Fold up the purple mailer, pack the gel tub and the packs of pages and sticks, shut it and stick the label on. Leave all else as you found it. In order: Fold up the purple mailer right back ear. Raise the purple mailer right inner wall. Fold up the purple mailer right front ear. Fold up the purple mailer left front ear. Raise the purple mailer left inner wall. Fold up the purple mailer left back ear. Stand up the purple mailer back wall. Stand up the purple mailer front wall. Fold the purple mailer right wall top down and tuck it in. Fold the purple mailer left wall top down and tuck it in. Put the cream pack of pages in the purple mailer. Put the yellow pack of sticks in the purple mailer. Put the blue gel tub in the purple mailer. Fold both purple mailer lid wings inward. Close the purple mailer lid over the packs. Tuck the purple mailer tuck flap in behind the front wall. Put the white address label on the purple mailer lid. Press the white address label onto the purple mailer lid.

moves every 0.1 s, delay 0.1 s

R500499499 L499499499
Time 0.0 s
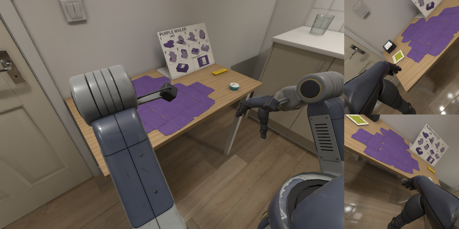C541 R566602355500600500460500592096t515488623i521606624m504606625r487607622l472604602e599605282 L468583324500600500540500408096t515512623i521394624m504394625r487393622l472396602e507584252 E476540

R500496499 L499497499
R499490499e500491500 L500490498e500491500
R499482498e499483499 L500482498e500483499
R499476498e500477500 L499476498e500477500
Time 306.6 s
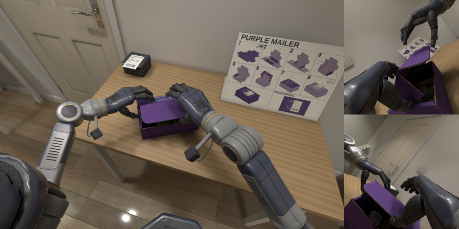C552 R501604338463574556459433562080t515500624i521595626m504594625r487595622l473595607e575629248 L472621353558575531435566461077t515498625i521406626m504406625r487405622l472407607e410624258 E512552

R498516507 Lt499508499
R498516510 Li501501500
R498516512 Lt499509499
R498514514
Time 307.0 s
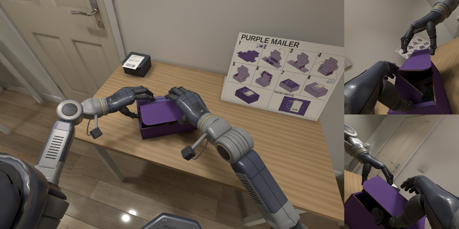C552 R500612343463574556459433562082t515498624i521595626m504594625r487595622l473595607e574629247 L472621353557576531434565462078t515498625i520405625m504406625r487405622l472407607e409623259 E512552

R497511515
R497509516t499503501 L502504499t499509498i501501500
R497507515 L503504499500502501500t499509498
R498503509t499505501 L505503498500504505500t500501500
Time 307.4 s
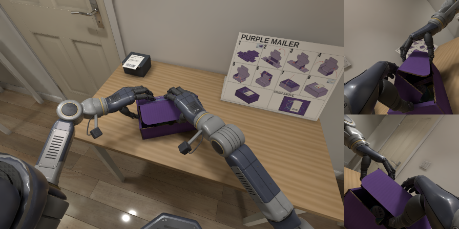C552 R499617349463575556459433562083t515496624i521595626m504594625r487595622l473595607e575628250 L472621353557576531434565462084t515504624i520403625m504406625r487405622l472407607e409623259 E512552

R499501501t500507501 L506503497499507509500t501495501i502504501
R499500498t501509501 L508504496499508511500t501494501i503506501
R500500498t501510501 L509506496499508513500
R500502497t502512502 L510507496498509516500i504509502
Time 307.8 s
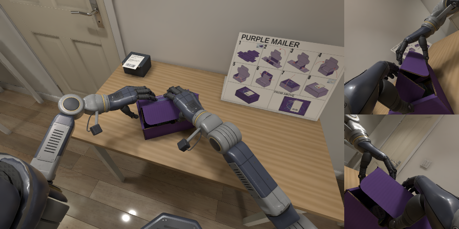C552 R499619351463574556459433562086t513493623i521595626m504594625r487595622l473595607e575628251 L473622353551582527426558467084t515503624i519401624m504406625r487405622l472407607e405620264 E512552

R500502496t502513502 L509508495497509517500i504511502e481477527
R500499497t502514502 L508509495498507512500i504513503e488484519
R500496498t501516502 Li505515503e496493509
Rt500514501 Li504513502
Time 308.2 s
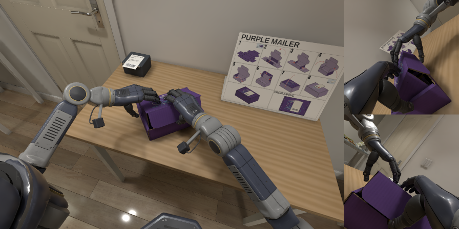C552 R499621350463574556459433562083t516496624i521595626m504594625r487595622l473595607e574629249 L475624352538590521414543473082t515501624i520402624m504406625r487405622l472407607e398612272 E512552

hold
Rt499505500 L500500498i501505500
Rt499503500 Li501503500
Rt499501500 Li500501500
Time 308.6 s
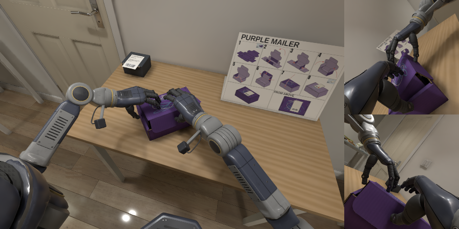C552 R499620350463574556459433562074t516505625i521595626m504594625r487595622l473595607e574628249 L475625352537591520413541474077t515501624i523411626m504406625r487405622l472407607e398612273 E512552

R501500498t499500500 L500497499i500500501
R503499494t499500500 L498488499i500499500
R504497489t499498500 L496478501i499497500
R506494486t500497500 L496473505499499502500i498496499
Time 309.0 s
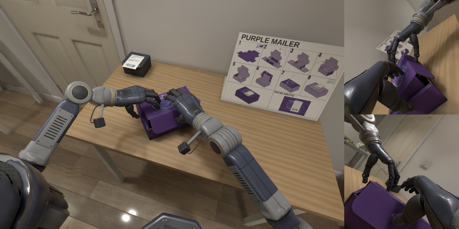C552 R499620349463574556459433562074t515505625i521595626m504594625r487595622l473595607e574629248 L475623351537591520412541474077t515501624i523411627m504406625r487405622l472407607e397611274 E512552

R507492486t500496500 L498474512498498504500i498496499
R507490486500499500500e505500492 L504483525495496508500e493467539
R507488486t500497500e508499495 L509492537492495511500e500460551
R509485487500498500500e510497498 L512496542492494513500e510460554
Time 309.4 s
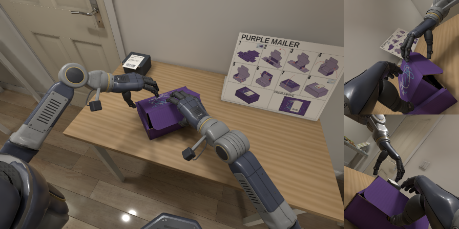C552 R502617343463574556459433562078t515501625i521595626m504594625r487595622l473595607e575630243 L474613358530594517411534470080t515501624i521406625m504406625r487405622l472407607e394601285 E512552

R509483488500496500500 L513499541492494513500e518464550
R510482492500493500500 L515507536493494511500e523473541
R510482495500491500500 L517516531495495509500e527484533
R510484498500491500500 L519523527496497507500e528492526
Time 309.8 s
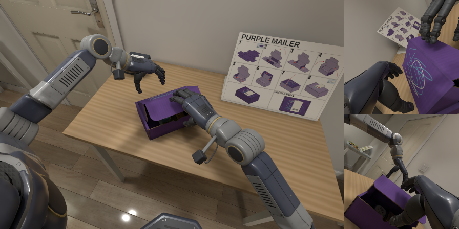C552 R505609339460574554455433559080t515499625i521595626m504594625r487595622l473595607e582627244 L479614375511599506409512459080t515501624i521406625m504406625r487405622l472407607e401585306 E512552

R509486500500492500500 L518526523497497506500e528496522
R507488500500493500500 L514522518498497504500e524498516
R505491500500495500500 L510515513499498503500
L505508505
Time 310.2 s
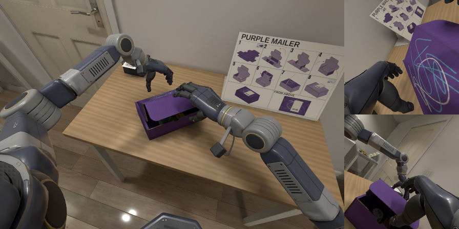C552 R509603338453574548448433553080t515499625i521595626m504594625r487595622l473595607e597615251 L486625386501600500411501454080t515501624i521406625m504406625r487405622l472407607e414582317 E512552

R500498499500499500500
hold
hold
hold
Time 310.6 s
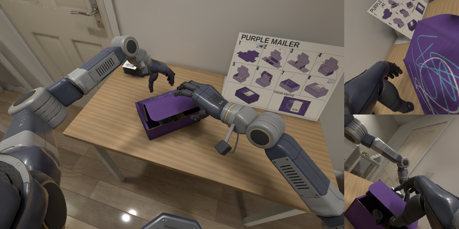C552 R509602338453574547447433552080t515499625i521595626m504594625r487595622l473595607e597615251 L487626387500600500411500454080t515501624i521406625m504406625r487405622l472407607e415583317 E512552

L500501499
L501507498
R499500499 L501514497
R493501504499498500500 L501516495
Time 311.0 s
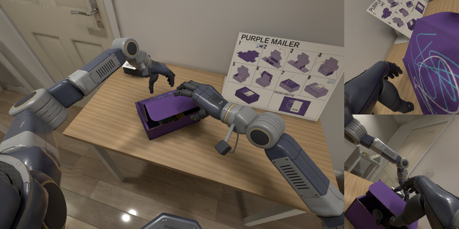C552 R509602338453574547447433552080t515499625i521595626m504594625r487595622l473595607e597615251 L488628387500600500411500454080t515501624i521406625m504406625r487405622l472407607e415583317 E512552

R487501510499495499500 L501515495
R485502512499495498500 L502510496
R487503511498496498500 L501506496
R491504509 L501502497
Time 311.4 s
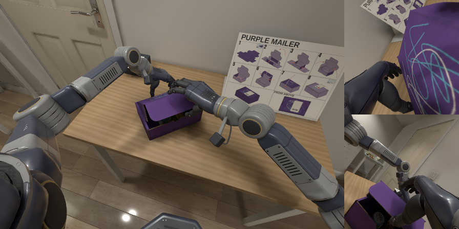C552 R504604343451576542442435550080t515499625i521595626m504594625r487595622l473595607e598611259 L488634385500600500411500454080t515501624i521406625m504406625r487405622l472407607e415587315 E512552

R495506507499499498500
R496510505499500497500
R496512505498500497500
R496514506497500496500
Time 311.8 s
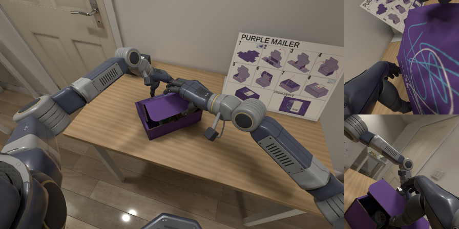C552 R501608347454580539439439551080t515499625i521595626m504594625r487595622l473595607e596609265 L488635385500600500411500454080t515501624i521406625m504406625r487405622l472407607e415588315 E512552

R495514508496500495500 Li501500500
R493513511495500494500
R492512514494500493500
R491512515493500490500r500497500
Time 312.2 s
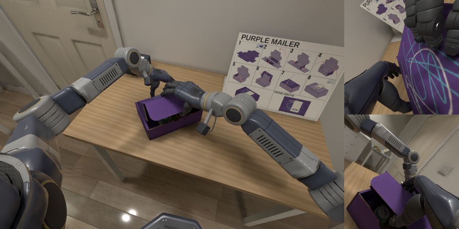C552 R499614351460585533435448555083t515498625i521597625m504594625r487595622l473595607e594606270 L488635385500600500411500454080t515501624i521406625m504406625r487405622l472407607e415588315 E512552

R490514515491500488500t499507501i500495501m500498500r500495500l500497501
R491514513490500487500t498514502i500489502m500497500
R493513509490500487500t498517501i500485502m500495500 Li501499500
R496512504493500491500m500493500
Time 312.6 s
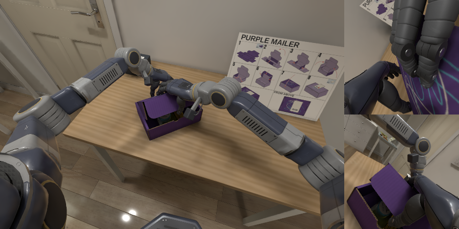C552 R496619357476595520427469561082t517500625i520599625m504595625r487590622l473592608e588596285 L488635385500600500411500454080t515501624i521406625m504406625r487405622l472407607e415588315 E512552

R499510500496500495500t497511500
R501506498498500497500t497506500r500497500l500497501
R502505497t498501500i500497500r500496500l500496501
R502505497e502497501
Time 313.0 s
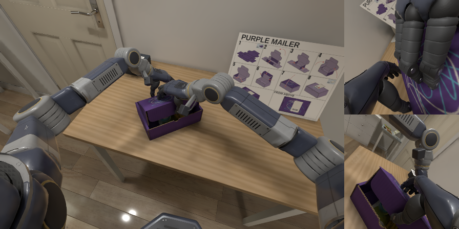C552 R495622357480597517426474562069t515506625i521591626m504589625r487588622l473591608e586595287 L488635385500600500411500454080t515501624i521405625m504406625r487405622l472407607e415588315 E512552

R502504496499500498500t498499499i500498500m500501500e502497501
R503503495t498499499i500499500
R503503494499500498500
Rt498501500 Li500501500
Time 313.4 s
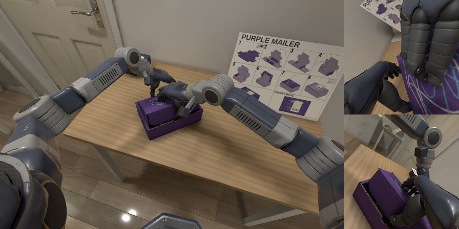C552 R496623355482597516426476563075t515502624i521593625m504591625r487586622l473588609e587594286 L488635385500600500411500454080t515501624i521405625m504406625r487405622l472407607e415588315 E512552

R501501497t499501500i500498500
Rm500499500
Li500500501
hold
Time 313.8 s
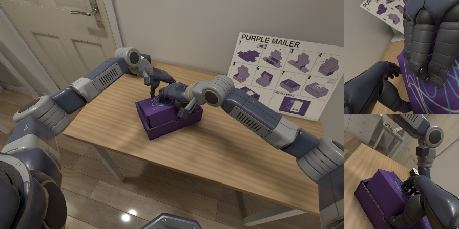C552 R496624355483597515426477563078t515500624i521594625m503592625r487586622l473588609e587594286 L488635385500600500411500454080t515501624i521405626m504406625r487405622l472407607e415588315 E512552

hold
R502501496 Li500501500
R503503493499499500500
R503505492
R503505493t501501500
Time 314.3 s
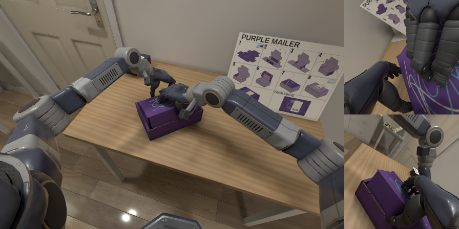C552 R497624354482597515426477563077t514501624i521594625m503592625r487586622l473588609e588595285 L488635385500600500411500454080t515501624i521406626m504406625r487405622l472407607e415588315 E512552

R503506493499500499500t501498500i500501501m501503500r500509500l499508498 L500499499
R502507494499500498500
R502507495
R502507495499500499500i501499500
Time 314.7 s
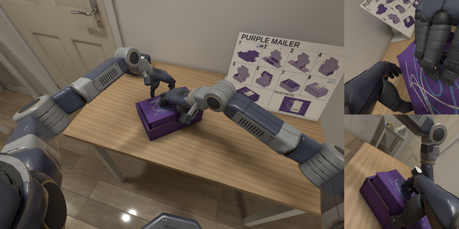C552 R498627351484598514425478563080t515500624i520596625m504595625r487594622l472595607e589597283 L488635385500600500411500454080t515501624i521406626m504406625r487405622l472407607e415588315 E512552

R501507496499499498500i501498500
R500506498499499498500
R500504499498500498500m500498501
R500503499i500498500m500498501
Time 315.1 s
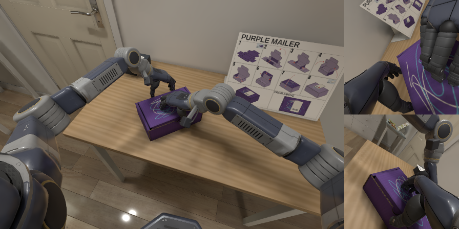C552 R498630350485598513425480563081t515500624i521595625m504596625r487595622l472595607e589597283 L488635385500600500411500454080t515501624i521406626m504406625r487405622l472407607e415588315 E512552

R500503499i500499500m500497501
R500503499
R500503499499500499500i500501500m501497500
R500503499
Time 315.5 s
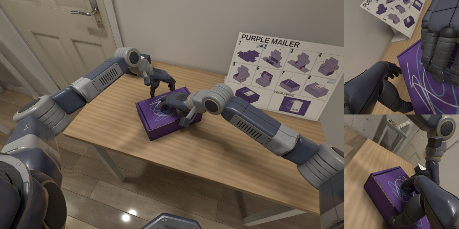C552 R498631350486598512425482563080t515500624i521593625m504596625r487595622l472595607e588597284 L488635385500600500411500454080t515501624i521406626m504406625r487405622l472407607e415588315 E512552

Rm501496500
hold
hold
Rm500496501 L499491501t500491500i500506499m500508500r500508500l500514502
L498481502t500487500i500509499m500512500r500512500l500517502e499488505
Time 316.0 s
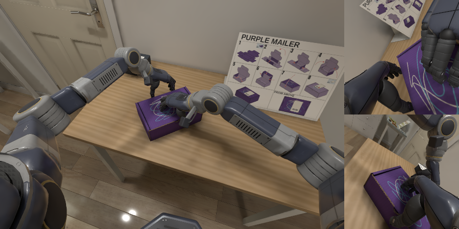C552 R498631350486598512425482563080t515500624i521594625m504596625r487595622l472595607e588597284 L488634385500600500411500454079t515501624i521407626m504406625r487405622l472408608e415587315 E512552

Rm500495501 L494473500t500488500i500510500m500512500r500512500l500514501
R501502499 L489469498500499500500t500489500i500513500m500512500r500512500l500504500
L484467498502499497500t500489500i500512500m500511500r500512500l500503500
L481469498504498494500t500491500i500506500m500505500r500505500
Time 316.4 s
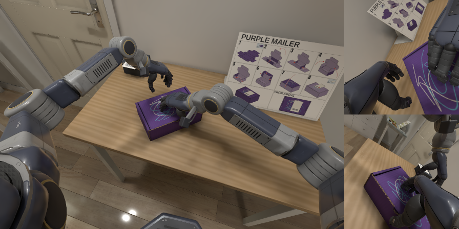C552 R498631350486598512425482563080t515500624i521594625m504595626r487595622l472595607e588597284 L485622386501600501411501454048t515485624i521422625m504423625r487422622l472424609e411582315 E512552

L479480502506497490500t500497500i500505500m500504500r500504500
L480492506508497487500t500501500i500501500m500501500e484518480
Rm501494500 L481499508510496486500t500496499i500503499m500503499e488523479
L483501509510496485500t500498500i500501500m500501500
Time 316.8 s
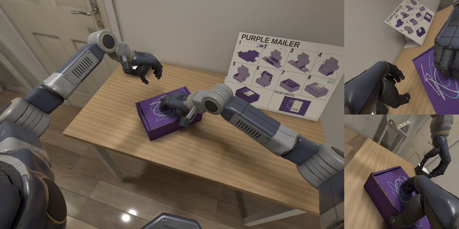C552 R498631350486598512425482563080t515500624i521594625m504595626r487595622l472595607e588597284 L477615387514599510414517451037t515480624i521427625m504428625r487427622l472426609e405586309 E512552

L483502509510496485500t500495500i500503500m500501500
L482502509510495486500t501491498i500506499m500503499
L482502509510494487500t500501500i501500500m499500500
L482503509510494487500i500498501m500499501
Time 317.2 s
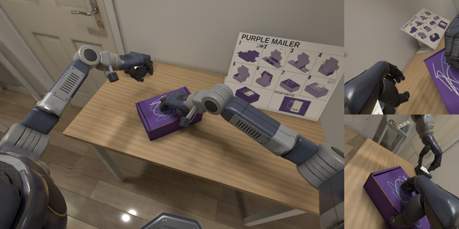C552 R498631350486598512425482563080t515500624i521594625m504595625r487595622l472595607e588598284 L470616392534590526425543450028t516474624i521431625m504430625r487428622l472426609e403599299 E512552

Rm500494500 L482503510510493487500m500498501
L481504511510491488500i500499500
L481504511510489490500e511520486
L481504511509488491500
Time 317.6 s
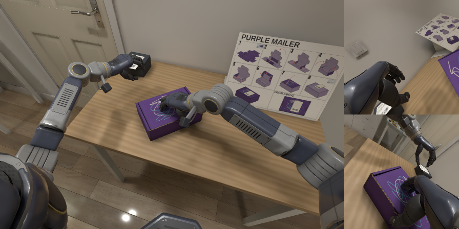C552 R498631350486598512425482563079t515500624i521594625m504594625r487595622l472595607e588598284 L462617398547577543441564451033t515477624i521429626m504428626r487428622l472426609e407610291 E512552

L481504511508487492500
L482505512508485494500
L482505512507484495500
L483504511506484496500
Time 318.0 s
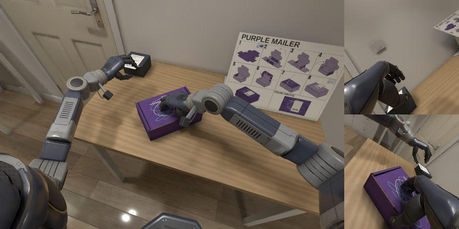C552 R498631350486598512425482563079t515500624i521594625m504594625r487595622l472595607e588597284 L453618405545565562460576450034t515478624i521429625m504428626r487428622l472426609e413618286 E512552

R501500499 L483504512506483496500
R501498499 L484506513506483497500
R501496499 L486514515505485497500
R501494499m500498500 L490521517504488498500
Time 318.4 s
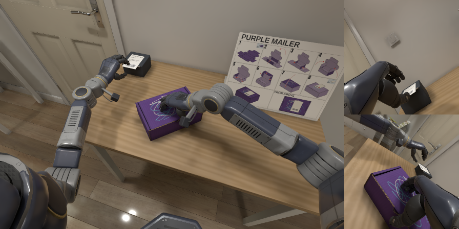C552 R498631350487598511425483563078t515500624i521594625m504592625r487595622l472595607e588597284 L445621411532556577477583449034t515478624i521429625m504428626r487428622l472426609e421623283 E512552

R500493499m500502500e501493503 L497524514502493499500
R500493499m500504500 L502519509
Rm500504500 L502509504
hold
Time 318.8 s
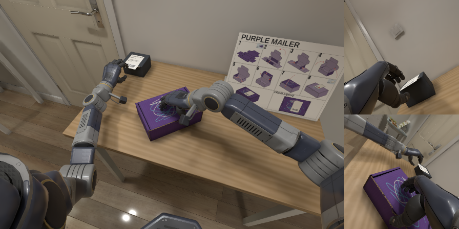C552 R498629350487599511425483563078t515500624i521594625m504592625r487595622l472595607e589595285 L442631418524553581485585449034t515478624i521429625m504428626r487428622l472426609e431625287 E512552

hold
hold
L501502509500502500500t500496500i500504500m500505500r500504500l500504500
L503503519500504500500r500505500
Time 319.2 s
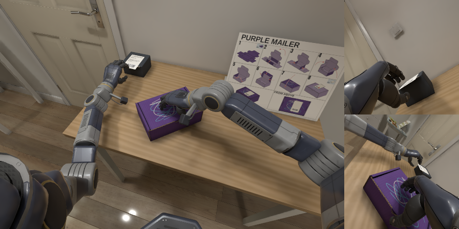C552 R498629350487599511425483563079t515500624i521594625m504594625r487595622l472595607e589595285 L442631419524553581485585449034t515478624i521429625m504429626r487428622l472426609e431624288 E512552

L505502521t500499500i499500500m500501500l500504500
L506501519500502500500t500495499i500502499m500501499
L506499516t500498500i500502500m500501500
L505498513t500496499m500503499
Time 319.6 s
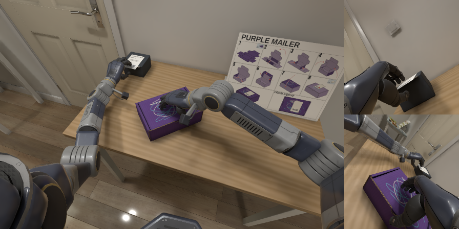C552 R498629350487599511425483563079t515500624i521594625m504594625r487595622l472595607e589595285 L445633429528553580483585450024t515472624i521433625m504433625r487433622l473431609e433616300 E512552

L503499506t501490498i500506499m500504499
L501499501t500502500i500499500m500499500
Lt499504502i500499501m500499501
Lt499506502
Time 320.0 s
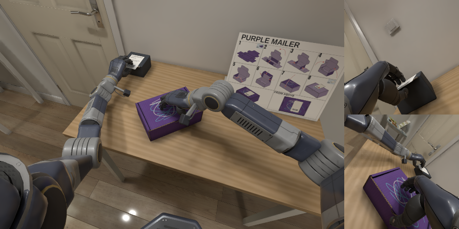C552 R498629350487599511425483563079t515500624i521594625m504594625r487595622l472595607e589595285 L445633431528553580483585450019t516469623i521435625m504434625r487433622l473431609e434614303 E512552

R501497499t500506500i500496500m500496500r500497500l500496502 Lt500498500i500503500m500504500r500504500l500505500
R506487497t500513500i500488500m500488500r500489500l500489502 Lt500494500i500506500m500505500r500505500
R512476496t500513500i500488500m500488500r500489500l500489502 L501498498i500506500m500505500r500505500l500506500
R521472495501499501500t500512500i500488500m500488500r500489500l500488500 L500494496t500496500i500506500m500505500r500505500l500506500e495502497
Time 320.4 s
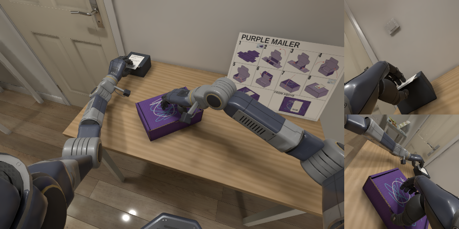C552 R500625350487599511425483563062t515509624i521586625m504586625r487588622l472587609e590594285 L445633431528553580483585450016t515469624i521438626m504438625r487437622l472435610e434614303 E512552

R530475495t500511500i500488500m500488500r500488500l500488500 L499489494t500495500i500507500m500505500r500505500l500506500
R542485497501498502500t500510500i500488500m500488500r500488500l500488500 L498485491t500495500i500506500m500505500r500505500l500506500
R550494499502497504500t500509500i500488500m500488500r500487500l500488500e526506470 L497483489t500495500i500507500m500505500r500505500l500506500
R554498500503496505500t500509500i500488500m500489500r500487500l500493500e524509467 L497480487t500495500m500505500r500505500l500505500
